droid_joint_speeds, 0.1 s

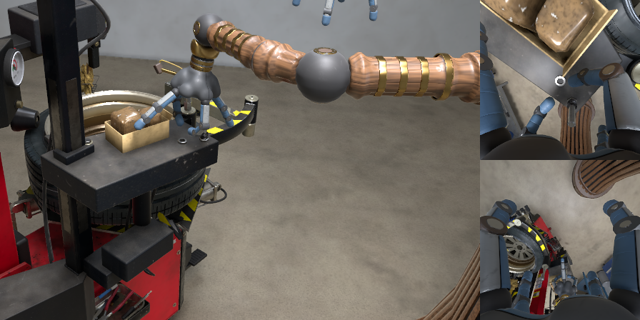R joints 42 110 -74 111 115 -97 -17, 577 -112 336, 0 0 -100, 0 100 0, 195, tips 0 -110 179, 109 0 179, 0 109 179, -109 0 179. L joints 29 88 -97 70 -102 84 5, 870 230 40, 13 17 -98, 79 -62 0, 42, tips 0 33 167, 144 0 159, 0 -28 162, -144 0 159. Torso joints 612. Camera 346 1482 844, 23 -80 -55, -94 -33 8

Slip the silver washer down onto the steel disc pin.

[0.00, 0.00, 0.00, 0.00, 0.00, 0.00, 0.00, 0.00, 0.000, 0.000, 0.000, 0.000, 0.000, 0.000, 0.000, 0.000, 0.000, 0.000, 0.000, 0.000, 0.00, -0.03, -0.02, -0.01, -0.02, -0.03, 0.01, 0.80, 0.000, -0.026, -0.011, 0.000, 0.000, 0.000, 0.000, 0.000, 0.000, 0.000, 0.000, 0.000, 0.000]
